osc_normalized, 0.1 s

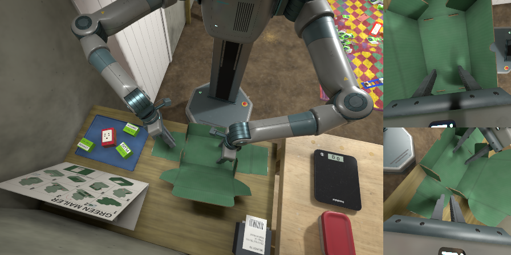R 649 -103 98, 12 42 -90, 79 50 34, 18. L 605 112 16, 2 -16 -99, -99 -14 0, 70. Base. Camera 897 99 896, -39 -16 -91, -32 95 -3

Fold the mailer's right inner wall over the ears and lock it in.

[-0.013, -0.031, -0.004, -0.047, -0.023, 0.106, 0.66, 0.000, 0.000, 0.000, 0.000, 0.000, 0.000, -0.09, 0.000, 0.000, 0.000]
